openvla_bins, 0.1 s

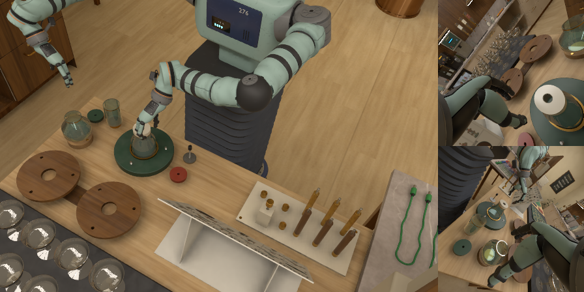R -513 -230 1239, -8 62 78, 73 58 -38, 81, tips 13 -10 103, 18 89 104, 3 90 105. L -221 -50 1200, -7 61 79, 62 -60 51, 44, tips 13 -10 105, 18 -67 105, 4 -66 106. Base. Camera 1115, 8 -61 -79

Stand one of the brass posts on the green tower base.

128 128 128 128 128 128 255 128 128 128 128 128 128 128 128 128 141 138 120 128 123 122 122 128 128 128 128 128 128 128 129 128 128 128 128
